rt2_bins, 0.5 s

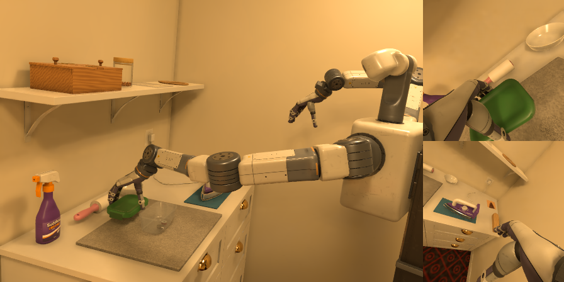R 467 -279 377, 0 0 -100, 100 0 0, 96, tips 15 -12 123, 21 106 124, 4 106 125, -13 107 122, -28 104 102. L 764 407 71, 0 0 -100, -92 -39 0, 94, tips 16 10 124, 21 -98 125, 4 -99 125, -12 -99 122, -28 -91 108. Base. Camera -256 1225 594, 62 -76 -20, -76 -64 9

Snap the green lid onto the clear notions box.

0 128 128 128 128 128 128 0 128 128 128 128 128 128 128 128 128 128 128 128 128 128 128 106 118 154 128 128 128 46 128 128 128 128 128 128 128 128 128 129 127 127 128 128 128 128 128 128
